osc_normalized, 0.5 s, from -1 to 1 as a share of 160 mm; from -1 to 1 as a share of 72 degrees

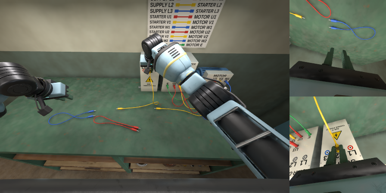R 725 -34 1020, 48 -1 -88, 3 100 1, 11. L 499 377 1008, 49 9 -87, -20 98 -1, 25. Base. Head 0 46. Camera 180 0 1347, 70 0 -72, 0 -100 0

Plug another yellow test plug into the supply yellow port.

[-0.017, 0.002, 0.018, -0.002, 0.002, -0.002, 0.56, 0.000, 0.000, 0.000, 0.000, 0.000, 0.000, 0.54, 0.000, 0.000, 0.000, 0.000, 0.000]
